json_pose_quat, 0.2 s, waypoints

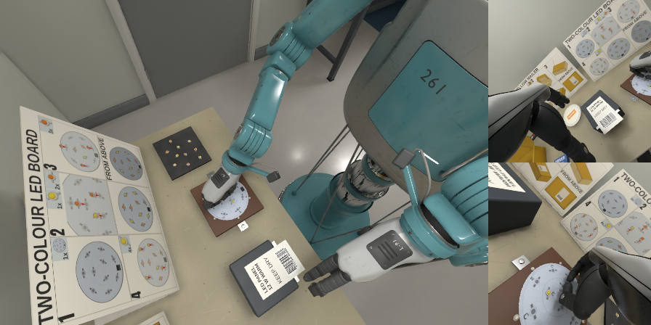R 486 -158 824, 0 0 -100, 100 9 0, 0, tips 18 36 106, 19 55 108, 7 44 67. L 397 100 1046, 0 0 -100, -100 0 0, 96, tips 15 12 123, 21 -106 124, 4 -106 125. Base. Camera 570 44 1484, -27 -36 -89, -85 53 4
{"right": {"position": [0.486, -0.158, 0.824], "rotation": [0.000, 0.676, 0.737, 0.001], "gripper": 0.000, "thumb": [0.018, 0.036, 0.106], "index": [0.019, 0.055, 0.108], "middle": [0.007, 0.044, 0.067]}, "left": {"position": [0.397, 0.100, 1.046], "rotation": [0.000, -0.707, 0.707, 0.000], "gripper": 0.096, "thumb": [0.015, 0.012, 0.123], "index": [0.021, -0.106, 0.124], "middle": [0.004, -0.106, 0.125]}, "base": [0.000, 0.000, 0.000]}

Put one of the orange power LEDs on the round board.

{"right": {"position": [0.487, -0.158, 0.814], "rotation": [0.000, 0.656, 0.754, 0.001], "thumb": [0.018, 0.038, 0.105], "index": [0.019, 0.053, 0.106]}}
